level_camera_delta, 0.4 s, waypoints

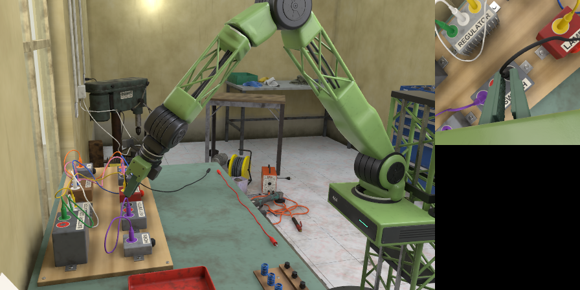R -247 446 1047, -48 87 13, 26 0 97, 10. Base. Camera 1374, 1 27 96, 100 -2 0

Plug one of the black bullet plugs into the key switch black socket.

R500517501500500500490 B500500500
